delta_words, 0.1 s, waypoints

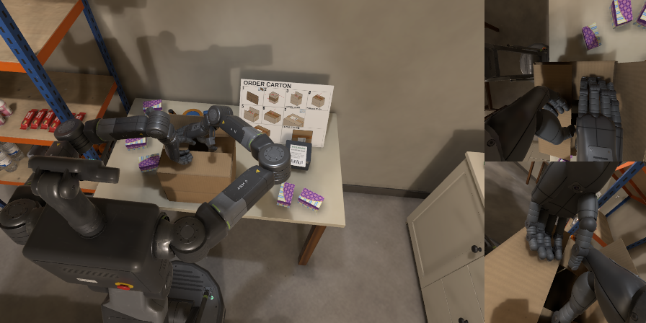R -191 1025 781, -4 100 1, -99 -5 11, 96, tips 15 -36 106, 21 130 107, 5 129 109, -13 131 104, -31 125 83. L -199 968 740, 66 61 44, 50 -79 35, 32, tips 15 -24 125, 21 -69 126, 4 -72 126, -12 -70 122, -28 -72 109. Base. Camera 2047, 0 82 57, 100 0 0

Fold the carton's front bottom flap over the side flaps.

R right 2 down 3 tipaway 0t500500500i500499500m499495503r499500500l500500500 L down 4 near 1 tipaway 0 open 3t500500500i500500500m500495501r500500500l500500500 B500500500
